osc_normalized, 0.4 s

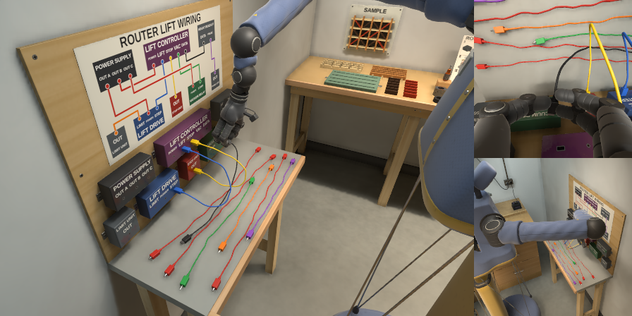R 748 -157 179, 24 3 -97, 18 98 7, 6, tips 0 -15 159, 15 12 159, -15 16 162. Base. Camera 335 681 768, 33 -74 -58, -91 -40 0

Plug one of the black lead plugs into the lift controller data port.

[0.154, 0.034, 0.187, 0.016, -0.005, 0.180, 1.00, 0.000, 0.000, 0.000, 0.000, 0.000, 0.000, 0.000, 0.000, 0.000, 0.000, 0.000, 0.000]
